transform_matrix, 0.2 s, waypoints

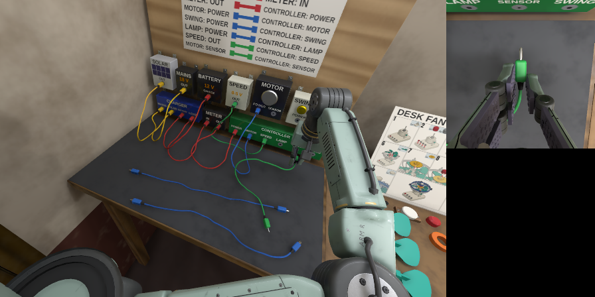R 779 -245 74, 24 0 -97, -1 -100 -1, 12. Base. Camera 252 -152 523, 70 22 -68, 36 -93 8
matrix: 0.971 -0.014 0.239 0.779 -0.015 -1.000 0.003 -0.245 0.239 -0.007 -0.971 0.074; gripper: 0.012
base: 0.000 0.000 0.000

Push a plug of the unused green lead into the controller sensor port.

matrix: 0.968 -0.011 0.249 0.809 -0.011 -1.000 -0.003 -0.244 0.249 0.000 -0.968 0.061; gripper: 0.000
